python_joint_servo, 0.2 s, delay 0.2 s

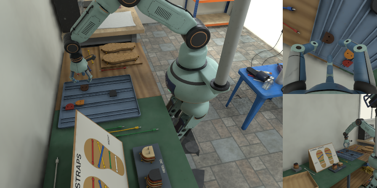R joints 7 46 83 -14 46 -79, 570 -118 101, -1 -19 -98, 14 97 -19, 52, tips 0 -34 147, 29 17 147, -29 17 147. Torso joints 311. Base. Camera 460 800 797, -18 -70 -69, -97 24 0
arm.servo_j([0.119, 0.810, 1.452, -0.251, 0.798, -1.375])
arm.gripper.move(0.052)
arm.move_thumb(0.000, -0.034, 0.147)
arm.move_index(0.029, 0.017, 0.147)
arm.move_middle(-0.029, 0.017, 0.147)
torso.move(0.311)
base.move(0.000, 0.000, 0.000)

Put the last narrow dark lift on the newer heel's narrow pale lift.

arm.servo_j([0.139, 0.900, 1.400, -0.272, 0.752, -1.407])
